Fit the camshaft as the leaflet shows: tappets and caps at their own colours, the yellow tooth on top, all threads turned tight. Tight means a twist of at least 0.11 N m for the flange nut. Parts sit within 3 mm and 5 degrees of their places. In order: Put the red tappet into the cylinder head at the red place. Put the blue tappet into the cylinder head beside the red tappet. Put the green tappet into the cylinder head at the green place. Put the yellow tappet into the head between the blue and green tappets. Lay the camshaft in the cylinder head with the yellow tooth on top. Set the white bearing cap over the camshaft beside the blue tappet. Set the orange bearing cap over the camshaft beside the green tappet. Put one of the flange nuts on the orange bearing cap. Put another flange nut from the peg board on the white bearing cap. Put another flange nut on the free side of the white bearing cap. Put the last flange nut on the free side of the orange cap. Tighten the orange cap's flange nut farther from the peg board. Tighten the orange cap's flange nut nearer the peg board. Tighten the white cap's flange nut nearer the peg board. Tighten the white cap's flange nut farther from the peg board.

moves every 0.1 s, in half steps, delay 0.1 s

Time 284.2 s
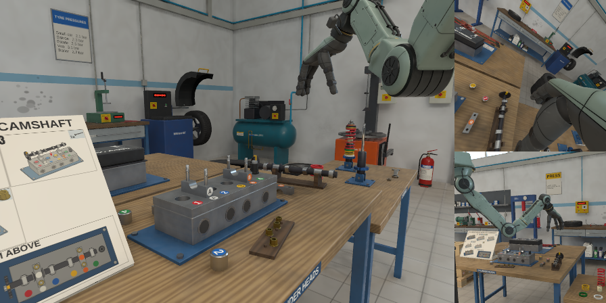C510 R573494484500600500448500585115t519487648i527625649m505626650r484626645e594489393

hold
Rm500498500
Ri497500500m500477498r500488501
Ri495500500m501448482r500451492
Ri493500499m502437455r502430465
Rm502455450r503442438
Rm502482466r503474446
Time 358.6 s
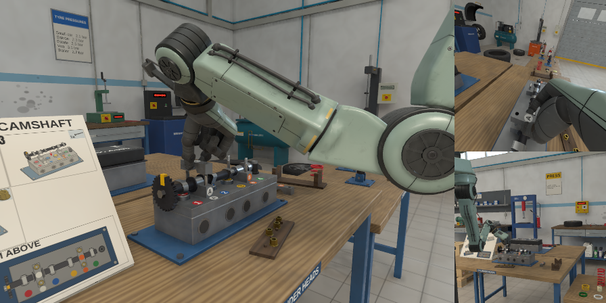C510 R484537403469591529567500574006t520538648i521573650m508554576r486551568e560518336

R501518498
R503510499
hold
hold
R500494500
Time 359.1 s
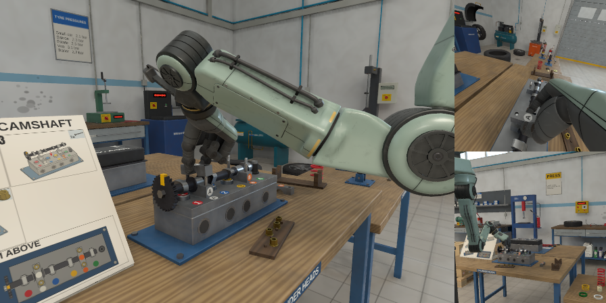C510 R484538403468590529567500574006t521538648i522573650m508554576r486551568e561518336

R500480500
R500470500
R500468500
R503476499
R500486500
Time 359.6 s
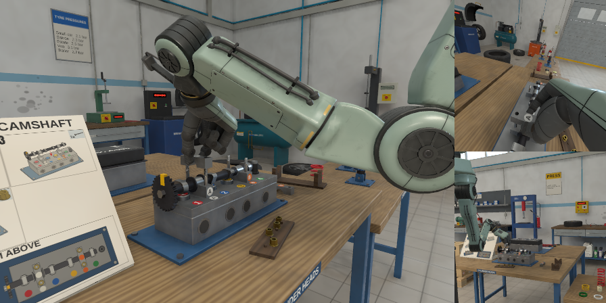C510 R484532403469591529567500574006t521538648i522573650m508554576r486551568e559517337

hold
R500498500
hold
hold
Rt501517495
hold
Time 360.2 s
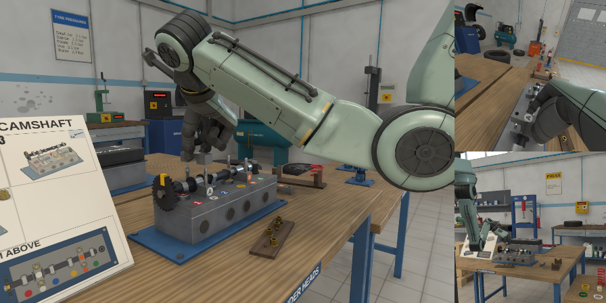C510 R484531403469591529567500574006t521538648i522573650m508554576r486551568e558517337

hold
R500508500
R501518498500498500500
R501522498
R500522500
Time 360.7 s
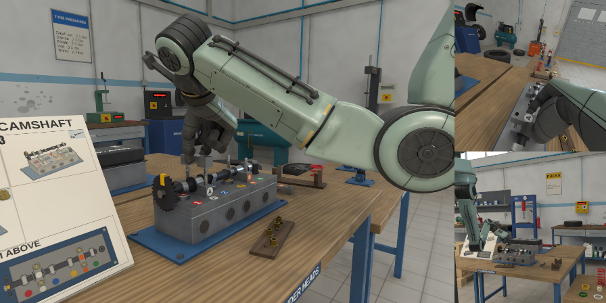C510 R484534402468591528567500575007t520538648i522573650m508554576r486551568e560518336

R500526500
R500526500
R502516501
hold
R501500498
